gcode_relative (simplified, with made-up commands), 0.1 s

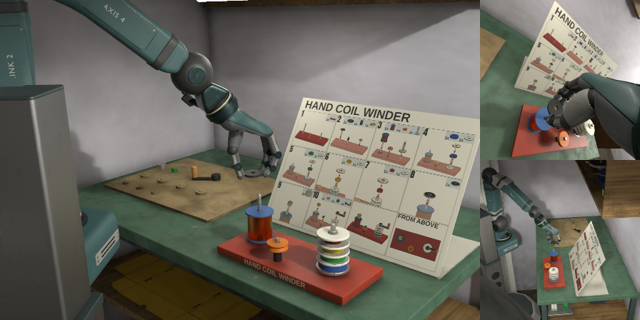R 248 -348 164, 1 -1 -100, 43 -90 1, 33, tips 16 22 124, 24 70 125, 7 69 125. Base. Camera -767 -462 495, 95 13 -29, 13 -99 -4

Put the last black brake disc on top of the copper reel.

G91 G1 X-2.7 Y-2.2 Z-0.5 A0.2 B0.2 C-0.5 S18.1
